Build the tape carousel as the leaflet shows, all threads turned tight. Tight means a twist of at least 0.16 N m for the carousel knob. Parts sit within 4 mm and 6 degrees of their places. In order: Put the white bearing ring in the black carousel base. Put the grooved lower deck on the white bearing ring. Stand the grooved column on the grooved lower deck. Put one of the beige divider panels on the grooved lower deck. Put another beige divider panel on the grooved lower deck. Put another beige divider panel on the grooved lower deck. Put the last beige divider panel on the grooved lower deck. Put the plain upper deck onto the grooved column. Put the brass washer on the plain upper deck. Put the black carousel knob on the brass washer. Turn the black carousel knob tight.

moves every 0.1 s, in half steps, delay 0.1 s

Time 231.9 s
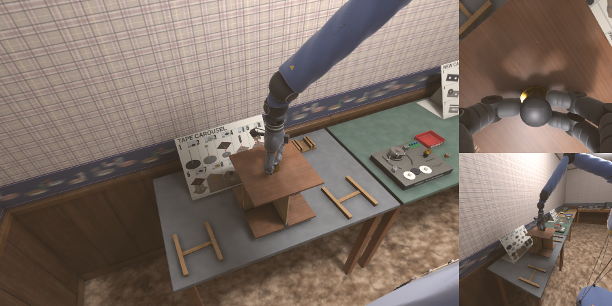C543 R524688430499600500534500594030t500471658i515523659m485525660e594517399

R499498496498598501500i500494498e549546543
R499498496498608501500t500507497m500492497e562562554
R499498496500606500500t500508497i500492497m500490497
R499498496499610498500
R498498494499610498500
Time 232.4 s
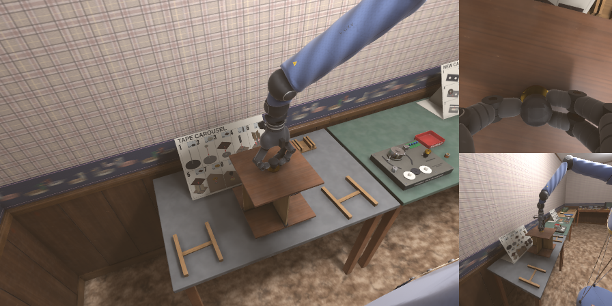C543 R525687430499600500592501540029t500472658i515522660m485525660e607528409

R498498494500608500500i500493497
R498498494500604500500e528548524
R497498492500606500500
R495498494499606498500
R495498494499606498500e521548519
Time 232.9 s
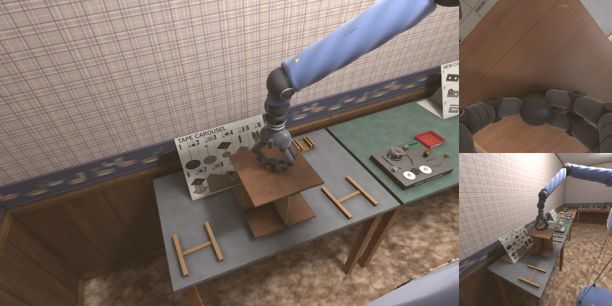C543 R525687430499600500585501447029t500472659i515522660m485525660e616539416

R495498494500606500500e517546517
R495498494500606500500e519544516
R494498495500604500500e516548515
R495498496499604498500e512546513
R495498496499604498500
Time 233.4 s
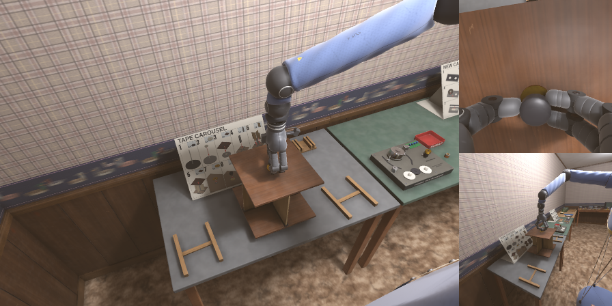C543 R525687430499600500505500400029t500471659i515522660m485524660e622551420

R493498498500600500500e506530508
R493498498500594500500e505526506
R494498499500592500500
R494498499497594500500e509540508
R496498501497598500500
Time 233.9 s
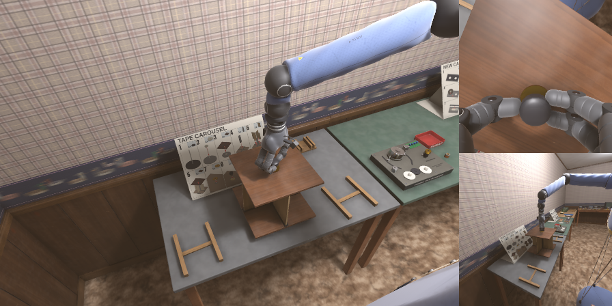C543 R525687429499600500426500433029t500471658i515522660m485524660e625559423

R497498500500602500500e508540507
R497498500500604500500
R497498500500602500500e506536505
R498498501497602500500
R498498501499600498500
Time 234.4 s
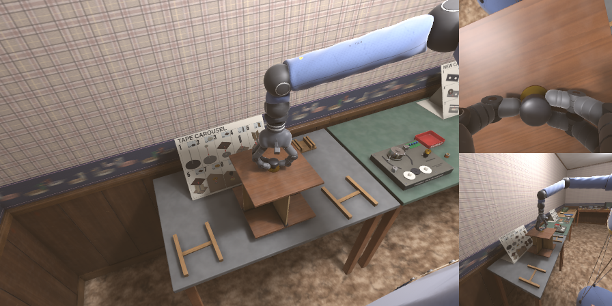C543 R524687429499600500402499518029t500471658i515522660m485524660e628568424

R500498500500600500500e508536504
R500498500500572500500
R502498499500532500500
Ri500494498m500491495
hold
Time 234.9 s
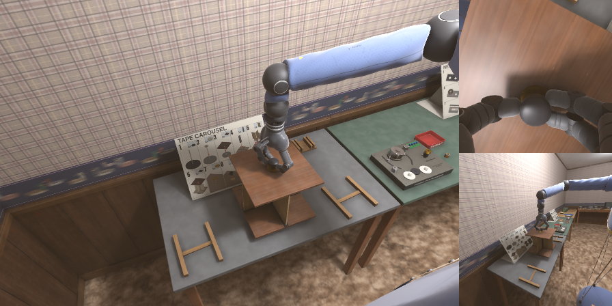C543 R524687429499600500435500576029t500471659i515522660m485524660e629575425

Rt500508497i500495498m500492496
Rt500504499i500497499m500496499
Rt500499500i500500499m500500501
Rt500498500i500502500m500501500
Rt500497500i500503500m500503500
R500500500t500496500i500504500m500504500
Rt500493500i500510500m500508500
Rt500497500i500510500m500506500
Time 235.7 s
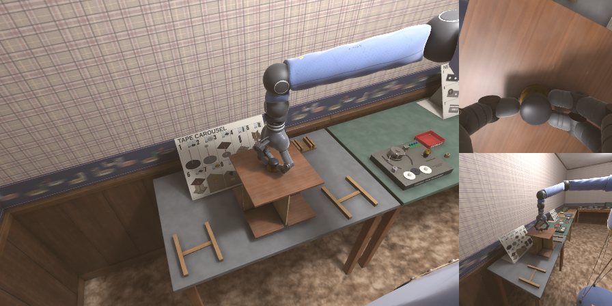C543 R524687430499600500435500576037t500468659i515526660m485528661e630575425

Ri500506500m500504499
R498498497500490500500m500501499e496480498
R498498497500474500500i500499500e489460496
R498496497500446500500e488454494
R499496498500418500500
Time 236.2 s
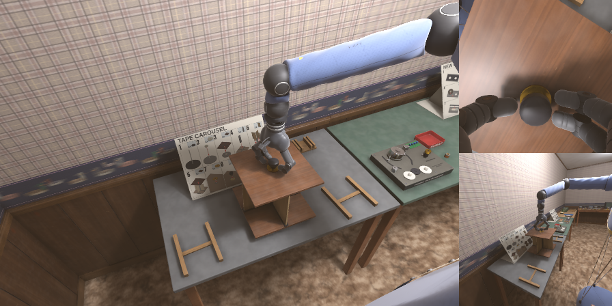C543 R524688429499600500426500567046t500465659i515534660m485533660e628571425

R499498498500402500500e488466494
R499498498501398502500
R498498497501400502500e487464492
R498498497501400502500
R499496498502400499500e488478494
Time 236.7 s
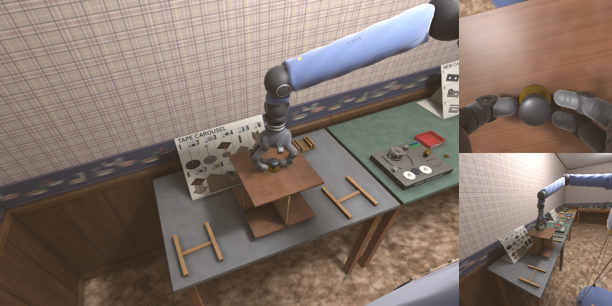C543 R524688429499600500401499484045t500465659i515533660m485533660e625560423

R500496497502406499500
R498498497500412500500
R496496498501408502500
R498498497501404502500
R498498497502402499500e478460487
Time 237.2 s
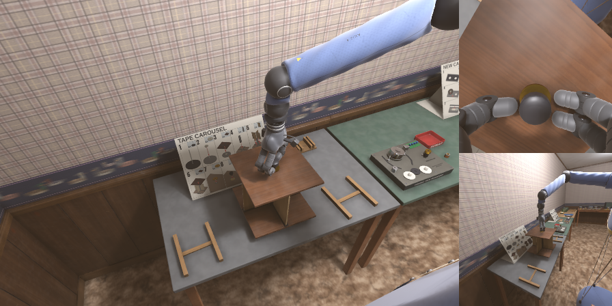C543 R524688429499600500448499414045t500465659i515533660m485533660e623553421

R499498498502400499500
R499496498502396499500
R499496498500396500500e478462484
R499496498501394502500
R498496497501392502500
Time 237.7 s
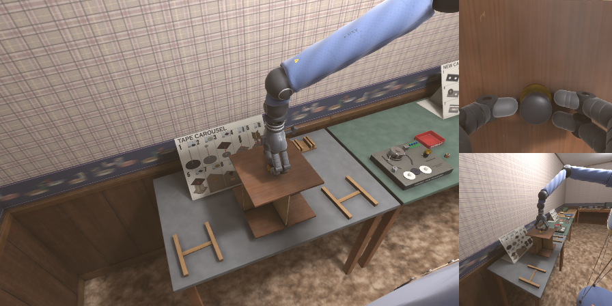C543 R524688430500600500539500408045t500465659i515533660m485533660e617542417

R498498497501394502500e467462479
R498498497502396499500
R498496497502394499500
R498496497500394500500
R499498498501394502500e465466473
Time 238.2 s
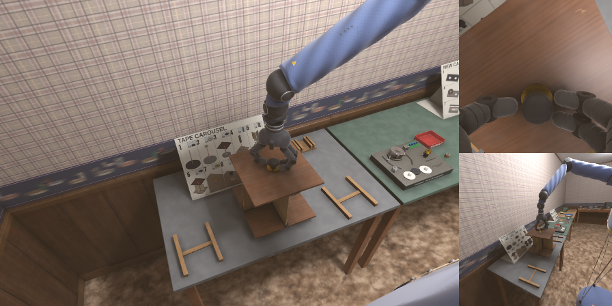C543 R524688429500600500598500481045t500465659i515533660m485533660e608530410

R500498500501392502500
R498496497500394500500
R499496498502394499500
R499498498503394500500e453472467
R498498497501396502500
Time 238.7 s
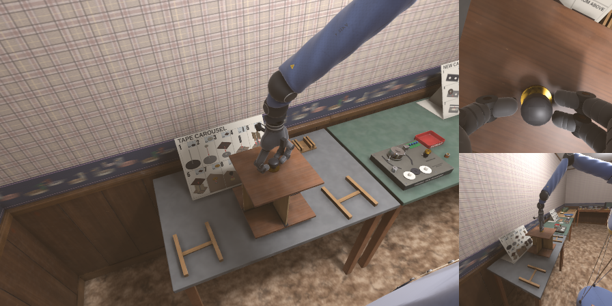C543 R524688430500600500570500571045t500465659i515533660m485533660e598520402

R498496497500424500500
R500498497500468500500
R499498498500494500500
hold
Ri500498500m500498500
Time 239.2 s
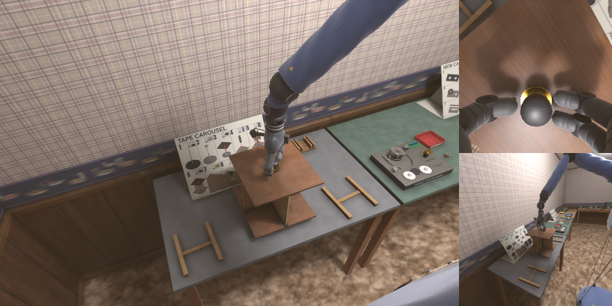C543 R524688429500600500533500594045t500465659i515533660m485533660e592516397

Rt500503500i500495500m500495500
Ri500495500
Rt500505500i500495500m500495500
Rt500505500i500495500m500495500
Ri500495500m500495500
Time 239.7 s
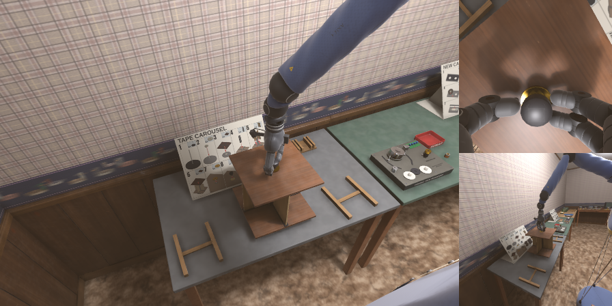C543 R524688429500600500534500594036t500469659i515528660m485528660e592516397

Rt500503500i500495500m500501500
Rt500498500i500495500m500501500
Rt500502499i500498499m500497499
Rt500506497i500495497m500492497
R498498497500502500500t500509496i500494496m500491497
R498498497500532500500m500493498
R500496497500574500500t500508497i500493498m500492498e530524527
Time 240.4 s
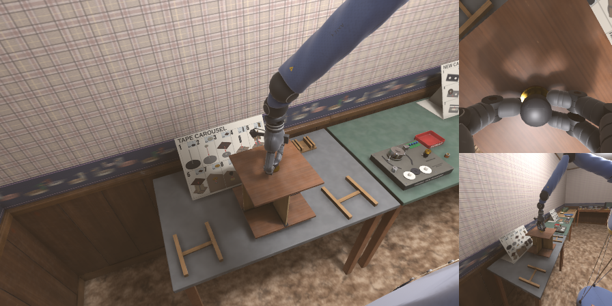C543 R524688430500600500534501594030t500472658i515523660m485526660e592516397

R500496497500600500500t500509497i500492497m500491497
R499498496500608500500t500510496i500491497m500490497
R499498496500608500500t500511495i500490496m500489496e565564554
R499498496500608500500
R501498494498608501500
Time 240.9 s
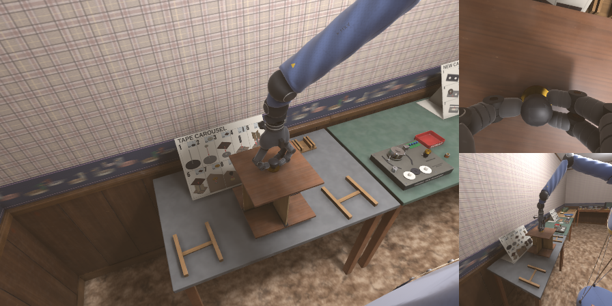C543 R524688430499600500592501538029t500473658i515523660m485526660e604525407

R498498494497608500500
R497498492499606498500e527548527
R497498492500606500500e525546524
R497498492500604500500e524548522
R497498492499606498500e524550522
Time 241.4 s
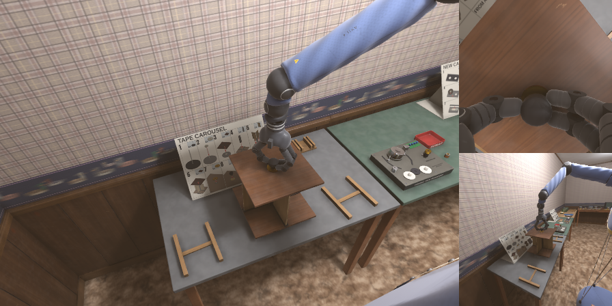C543 R525688430499600500584501445029t500473658i515523660m485525660e614537415

R495498494499606498500e520550520
R495498494500606500500e519550519
R494498495500606500500e520550517
R494498495499604498500e516548515
R494498495499602498500e512546513
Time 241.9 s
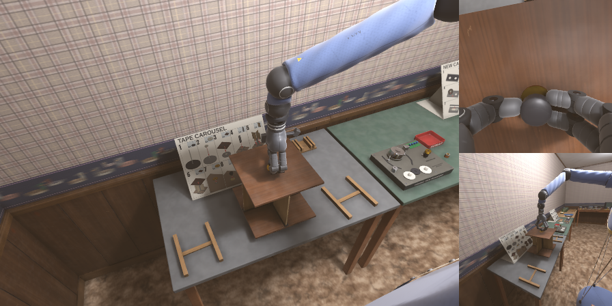C543 R525688430499600500502500400029t500473658i515522660m485525660e621549420

R493498498500598500500e511544512
R493498498500592500500e505528506
R493498498499594498500e504522505
R493498498499600498500
R494498499500602500500e512540509
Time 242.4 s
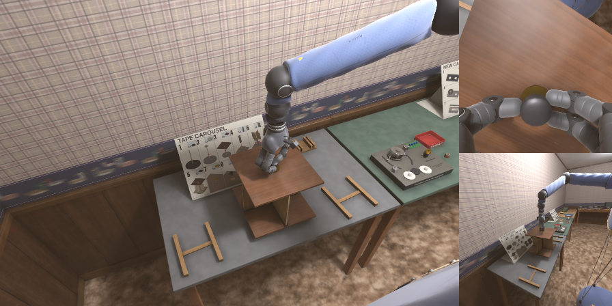C543 R525688429499600500424499435029t500472658i515522660m485525660e624557422

R496498501500604500500
R497498500500602500500e510538507
R497498500497602500500
R497498500497600500500
R498498501500602500500e509538506
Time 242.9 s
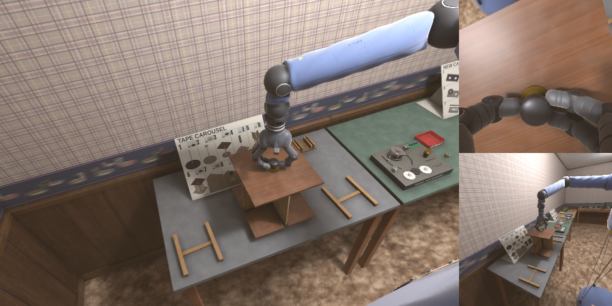C543 R524688429499600500402499521029t500472658i515522660m485525660e627566424

R498498501500598500500
R500500500500566500500
R502500503
R505500504500508500500i500496497m500488495
hold
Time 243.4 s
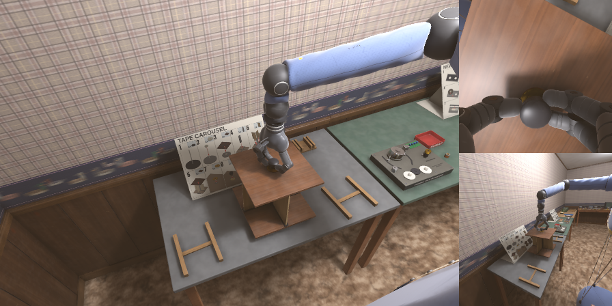C543 R524687429499600500434499575027t500473658i515518659m485526660e629573425

Rt500509496i500497498m500490496
Rt500503499i500499500m500496499
Rt500499500i500500501m500500501
Rt500498500i500501500m500502500
Rt500497500i500503500m500503500
R504500502t500496500i500504499m500504499
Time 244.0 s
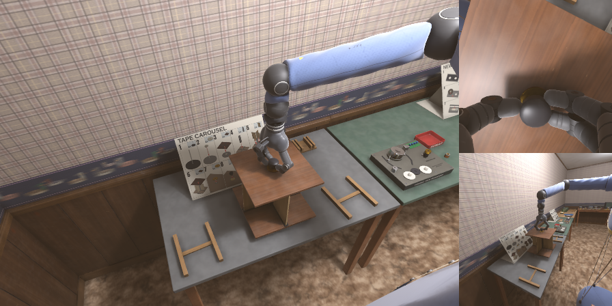C543 R524687429499600500435499576031t500471658i515520660m485527661e629573425

Rt500491503i500514500m500508501
Ri500515500m500506500
Rt500497500i500513500
Rt500501498i500504500m500501499
R498496497t500501500i500500502m500501501
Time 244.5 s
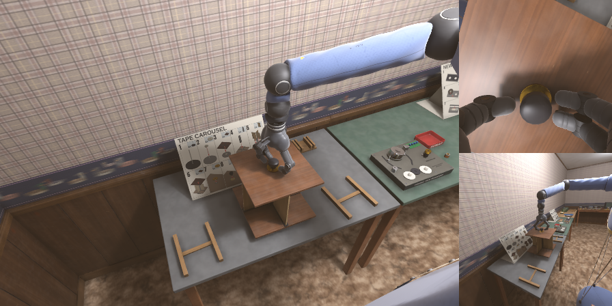C543 R525688430499600500435499576051t500462661i515536660m485535661e630573425

R498478497502494499500e492466496
R499456496502486499500i500500503m500502503e490426490
R503436490503478500500t500499501m500501502e498396484
R511428482505476504500e517400483
R525428464510476507500
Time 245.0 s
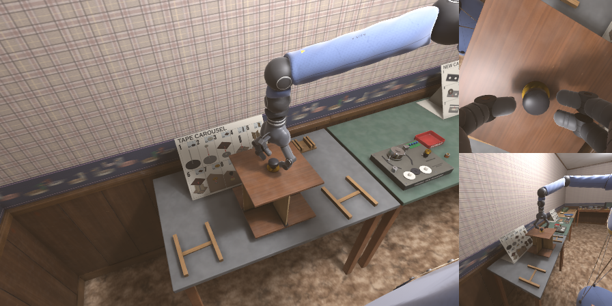C543 R525680429499600501428499570051t500463660i515537663m485537663e629560423

R541436447517476510500t500499501
R548438440520476513500
R544440442520478513500e579454486
R536448448517482510500
R526458458512486506500
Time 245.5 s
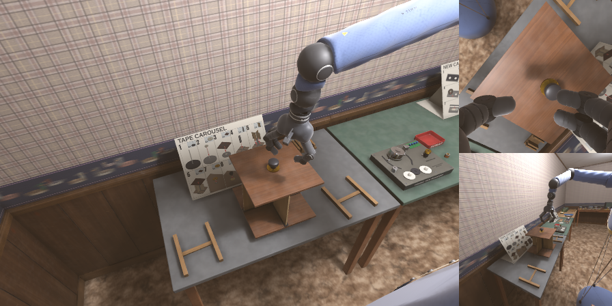C543 R535663417487598515416481551053t500462662i515537663m485537663e646543419

R514476475505492504500
R503492490501496502500
hold
hold
hold
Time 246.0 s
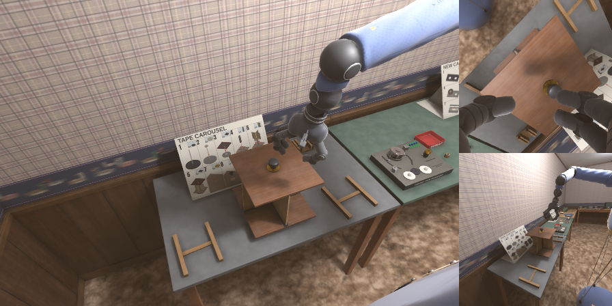C543 R539658412482596520414475544053t500462662i515537663m485537663e652539418

hold
hold
hold
R499498498
hold
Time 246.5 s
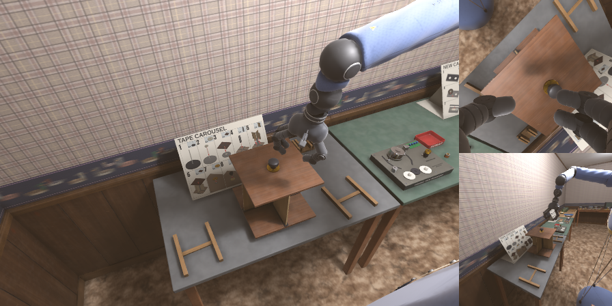C543 R539658412483596520414475544053t500462662i515537663m485537663e653539418

hold
hold
hold
hold
hold
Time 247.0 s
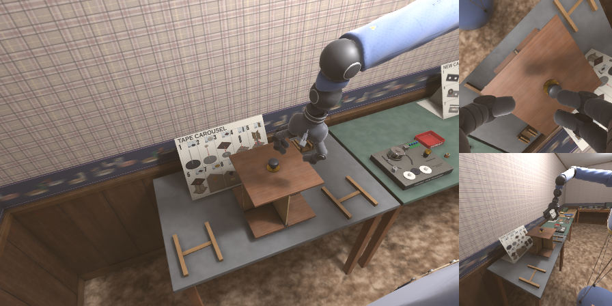C543 R539658412483596520414475544053t500462662i515537663m485537663e653539418

done
